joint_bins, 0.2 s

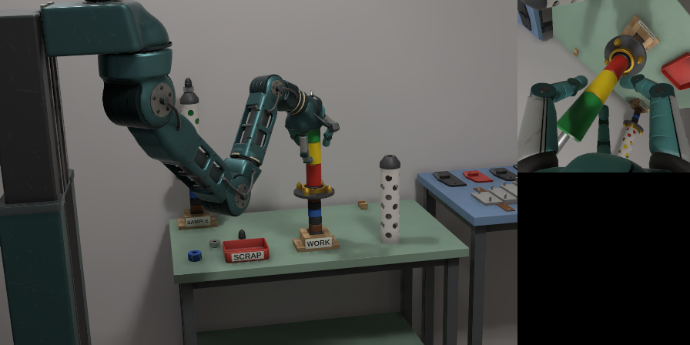R joints -49 38 107 -18 -84 -135, 475 437 266, 22 52 -82, -96 -4 -29, 57, tips 0 -37 152, 32 18 152, -32 18 152. Torso joints 572. Base. Camera 130 -1428 721, 11 96 -26, 99 -12 -4

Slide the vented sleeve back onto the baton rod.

131 126 147 129 112 122 120 128 123 128 132 130 129 123 131 128 128 128 128 128
